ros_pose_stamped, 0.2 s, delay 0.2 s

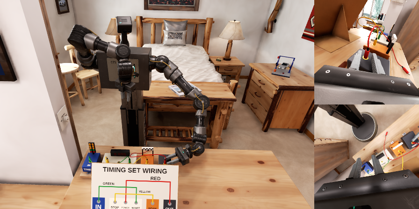R 370 65 1249, -22 -8 -97, 39 91 -16, 30. L 518 337 905, 40 -90 -16, -91 -40 0, 30. Base. Camera 1357 321 1796, -86 -6 -51, -8 100 2
right_pose: {position: {x: 0.3705, y: 0.0654, z: 1.2487}, orientation: {x: -0.206, y: -0.972, z: 0.064, w: 0.097}}
right_gripper: {position: 0.0303}
left_pose: {position: {x: 0.5182, y: 0.3371, z: 0.9049}, orientation: {x: 0.637, y: -0.415, z: 0.544, w: 0.354}}
left_gripper: {position: 0.0296}
base: {forward: 0.0000, left: 0.0000, turn_left: 0.000}

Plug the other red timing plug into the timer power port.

right_pose: {position: {x: 0.3753, y: 0.1167, z: 1.1897}, orientation: {x: -0.483, y: -0.854, z: 0.063, w: 0.181}}
left_pose: {position: {x: 0.4868, y: 0.4069, z: 0.9367}, orientation: {x: 0.637, y: -0.415, z: 0.544, w: 0.355}}
